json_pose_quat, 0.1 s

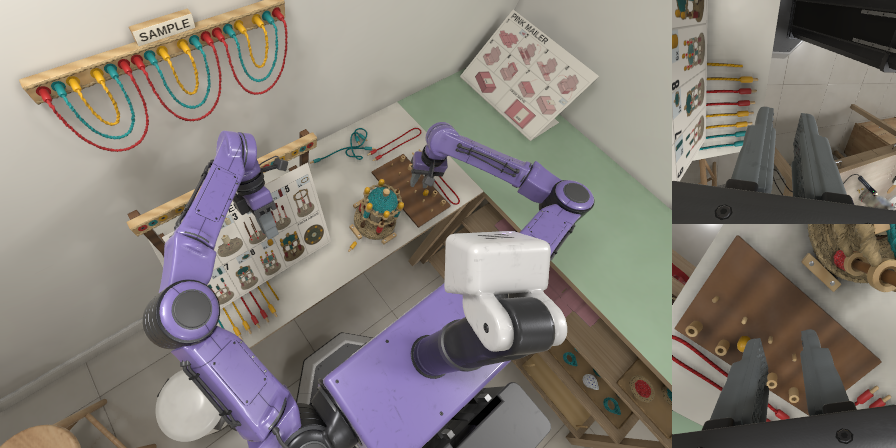R 422 -444 150, 0 1 -100, 64 76 0, 29. L 470 67 312, -50 1 -87, -87 2 50, 19. Base. Camera 122 215 1096, 31 -33 -89, -59 -80 9
{"right": {"position": [0.422, -0.444, 0.150], "rotation": [0.001, -0.343, -0.939, -0.002], "gripper": 0.029}, "left": {"position": [0.470, 0.067, 0.312], "rotation": [0.179, 0.675, -0.691, -0.186], "gripper": 0.019}, "base": [0.000, 0.000, 0.000]}

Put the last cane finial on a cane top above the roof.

{"right": {"position": [0.420, -0.465, 0.126], "rotation": [-0.001, -0.451, -0.892, -0.001], "gripper": 0.030}, "left": {"position": [0.470, 0.068, 0.312]}}
